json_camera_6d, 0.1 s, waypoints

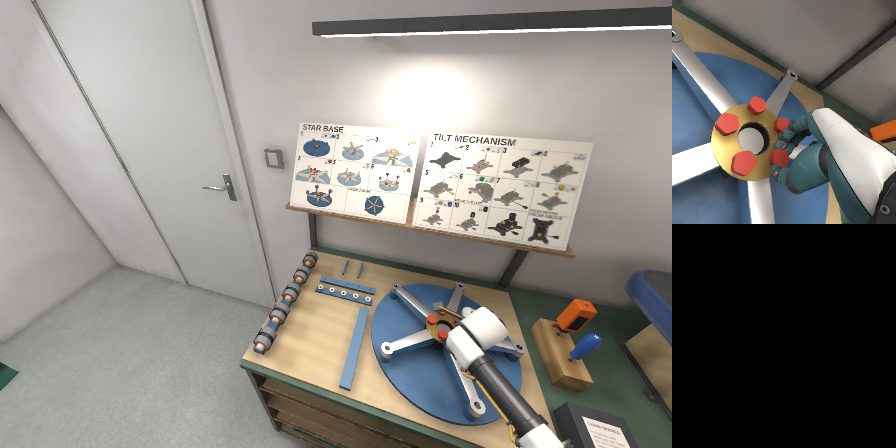R 386 340 732, 0 81 58, 56 -48 67, 19, tips 14 29 124, 24 63 125, 6 64 125, -10 40 62, -21 40 56. Base. Head -13 35. Camera 817, 0 -82 -58
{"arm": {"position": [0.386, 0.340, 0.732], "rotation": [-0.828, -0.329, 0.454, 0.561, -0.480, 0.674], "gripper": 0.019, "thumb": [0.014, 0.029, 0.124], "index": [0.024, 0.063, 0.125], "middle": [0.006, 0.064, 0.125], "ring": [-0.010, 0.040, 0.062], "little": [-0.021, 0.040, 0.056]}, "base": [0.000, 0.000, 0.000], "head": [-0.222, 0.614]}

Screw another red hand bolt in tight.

{"arm": {"position": [0.386, 0.340, 0.733], "rotation": [-0.470, -0.509, 0.721, 0.883, -0.274, 0.382], "gripper": 0.002, "thumb": [0.020, 0.066, 0.107], "index": [0.021, 0.047, 0.118], "middle": [0.005, 0.044, 0.116], "ring": [-0.010, 0.040, 0.059], "little": [-0.021, 0.040, 0.054]}, "base": [0.000, 0.000, -0.001], "head": [-0.222, 0.614]}
